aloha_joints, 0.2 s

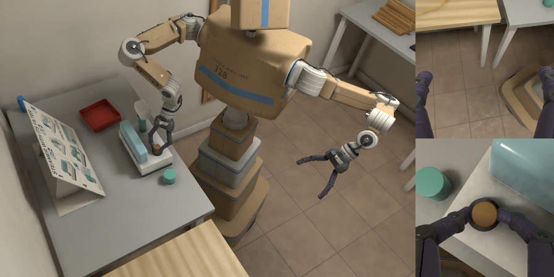R joints 92 19 -121 122 -65 -47 -85, 392 -170 102, 53 5 -85, 9 -100 0, 23, tips 0 -21 145, 0 19 145. L joints 116 120 -93 126 -75 22 164, 270 451 269, 53 -42 -73, -54 -84 9, 126, tips 0 75 146, 0 -74 147. Torso joints 560. Base. Camera 1117 474 1320, -56 -31 -76, -56 83 7
[2.031, 2.094, -1.621, 2.206, -1.303, 0.384, 2.856, 1.00, 0.000, 0.075, 0.146, 0.000, -0.074, 0.147, 1.609, 0.332, -2.119, 2.132, -1.133, -0.815, -1.480, 0.19, 0.000, -0.021, 0.145, 0.000, 0.019, 0.145, 0.560, 0.000, 0.000, 0.000]

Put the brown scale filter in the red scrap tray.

[2.031, 2.094, -1.620, 2.206, -1.303, 0.385, 2.855, 1.00, 0.000, 0.075, 0.146, 0.000, -0.074, 0.147, 1.645, 0.331, -2.102, 2.164, -1.171, -0.785, -1.437, 0.07, 0.000, 0.004, 0.133, 0.000, -0.017, 0.126, 0.560, 0.000, 0.000, 0.000]
